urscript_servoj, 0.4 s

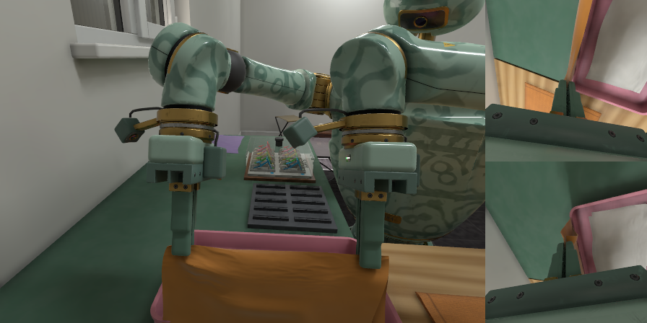R joints 123 22 -100 61 -103 86 -107, 731 -136 141, 30 19 -94, -80 -48 -35, 2. L joints 119 10 -88 81 123 -125 53, 620 41 140, 30 19 -93, -81 -47 -36, 3. Torso joints 150. Base. Camera 911 87 346, -75 -57 -35, -61 80 1
servoj([2.1515, 0.3793, -1.7480, 1.0641, -1.8005, 1.4969, -1.8742]) # right
rq_move(250) # right
servoj([2.0825, 0.1660, -1.5397, 1.4148, 2.1435, -2.1739, 0.9324]) # left
rq_move(249) # left
set_torso([0.150])
set_base([0.000, 0.000, 0.0000])

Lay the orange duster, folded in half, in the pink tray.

servoj([2.1565, 0.4696, -1.7667, 1.2213, -1.8232, 1.4979, -1.8072]) # right
servoj([2.0777, 0.1582, -1.5668, 1.4847, 2.1789, -2.1505, 1.0043]) # left
rq_move(244) # left
set_base([0.000, 0.000, 0.0002])
